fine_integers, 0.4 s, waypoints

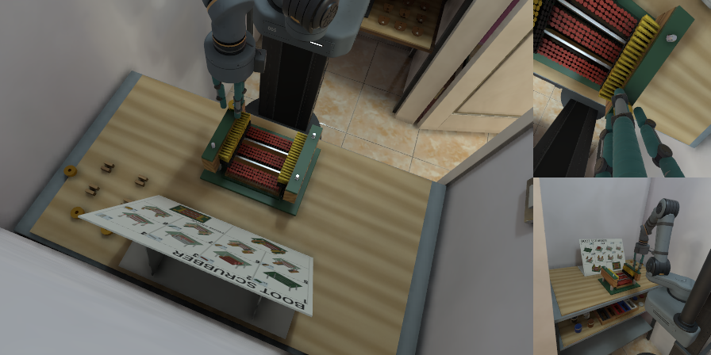R 434 -19 148, -1 0 -100, 96 -28 -1, 36. Base. Camera 887 208 838, -40 -11 -91, -37 93 5
43357,-1913,14838,-25107,-18794,55,3637,0,0,0

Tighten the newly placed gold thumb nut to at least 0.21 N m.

43323,-1881,14831,-21236,-23119,107,3638,1,-3,0
